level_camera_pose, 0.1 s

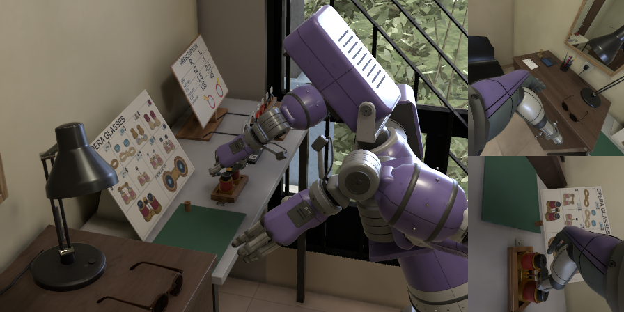R -51 1096 1926, -24 83 50, -90 0 -44, 21, tips 16 22 107, 17 71 109, 7 45 64, -10 42 57. L 32 786 1180, -39 67 63, 72 -20 66, 96, tips 15 12 123, 21 -106 124, 4 -106 125, -13 -107 122. Base. Camera 1169, -1 48 88, 100 2 0
R487774731476583550410500456021t500500500i500500500m500500500r500500500 L508697545461567563572480566096t500500500i500500500m500500500r500500500 B500500500

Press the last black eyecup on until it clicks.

R487773732476584549410500455022t500499500i500502499m500498507r500499506
